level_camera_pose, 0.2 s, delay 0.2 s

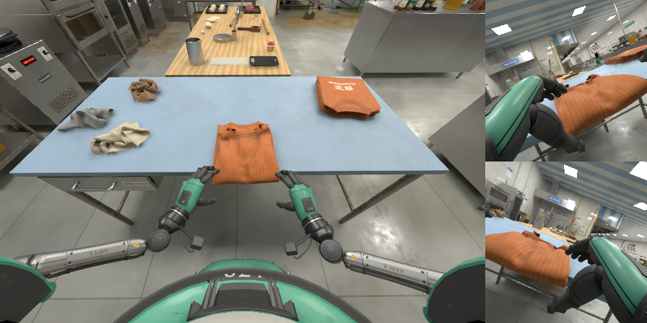R 125 495 259, -37 67 64, -2 -69 72, 89, tips 14 -5 125, 21 99 126, 4 99 126, -13 99 122, -27 97 106. L -96 487 269, 44 68 59, -10 69 -72, 89, tips 15 6 124, 21 -99 126, 4 -99 125, -13 -100 122, -28 -99 105. Base. Head 0 48. Camera 1336, 0 79 61, 100 0 0
R531624315463567564498431572089t500500500i500500500m500500500r500500500l500500500 L476622317544568559490569428089t500500500i500500500m500500500r500500500l500500500 B500500500 E500500

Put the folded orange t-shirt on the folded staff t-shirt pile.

R531626316459552575498418557090m500501500r500501500l500503499 L476625317545553572494582443090i500501500m500499500
